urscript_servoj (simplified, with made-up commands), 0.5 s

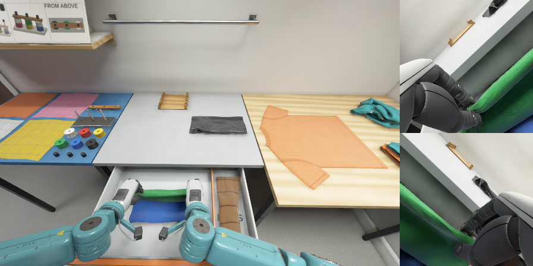R joints 28 9 -73 107 -36 -86 72, 423 22 735, 34 0 -94, 94 0 34, 0, tips 16 42 122, 21 57 124, 4 58 124. L joints 30 59 -72 129 -24 -66 90, 424 223 733, 33 0 -94, -94 1 -33, 0, tips 15 -37 125, 21 -52 126, 4 -51 126. Torso joints 235. Base. Head 0 45. Camera 179 0 1292, 71 0 -71, 0 -100 0
right: servoj([0.4842, 0.1534, -1.2666, 1.8677, -0.6213, -1.5038, 1.2523])
right: rq_move(254)
right: set_thumb([0.016, 0.042, 0.122])
right: set_index([0.021, 0.057, 0.124])
right: set_middle([0.004, 0.058, 0.124])
left: servoj([0.5180, 1.0264, -1.2507, 2.2433, -0.4130, -1.1562, 1.5650])
left: rq_move(255)
left: set_thumb([0.015, -0.037, 0.125])
left: set_index([0.021, -0.052, 0.126])
left: set_middle([0.004, -0.051, 0.126])
set_torso([0.235])
set_base([0.000, 0.000, 0.0000])
set_head([0.0009, 0.7846])

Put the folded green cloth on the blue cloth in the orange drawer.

right: servoj([0.4420, 0.1585, -1.2834, 1.8448, -0.6288, -1.4903, 1.2817])
right: rq_move(255)
right: set_thumb([0.016, 0.050, 0.119])
right: set_index([0.021, 0.050, 0.122])
right: set_middle([0.004, 0.055, 0.123])
left: servoj([0.4971, 1.0227, -1.3012, 2.2164, -0.4502, -1.1507, 1.6086])
left: set_thumb([0.017, -0.058, 0.117])
left: set_index([0.020, -0.039, 0.121])
left: set_middle([0.005, -0.045, 0.122])
set_torso([0.236])
set_head([0.0026, 0.7840])
